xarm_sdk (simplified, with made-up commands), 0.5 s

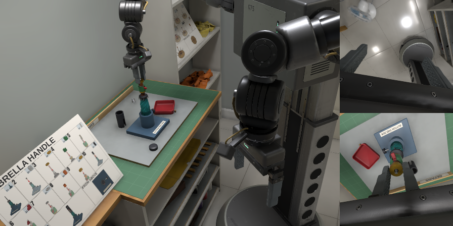R 476 -344 271, 0 0 -100, 86 51 0, 25. L 453 442 382, 0 0 -100, 0 -100 0, 110. Base. Camera 757 845 902, -26 -79 -56, -92 37 -10
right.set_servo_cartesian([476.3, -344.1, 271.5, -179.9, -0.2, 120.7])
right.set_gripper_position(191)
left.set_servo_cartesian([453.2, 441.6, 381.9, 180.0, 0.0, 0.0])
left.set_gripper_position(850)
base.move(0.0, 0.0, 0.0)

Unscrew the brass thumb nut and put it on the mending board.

right.set_servo_cartesian([475.5, -344.8, 271.3, -179.8, -0.2, 185.5])
right.set_gripper_position(130)
left.set_servo_cartesian([453.4, 441.4, 381.9, 180.0, 0.0, 0.0])
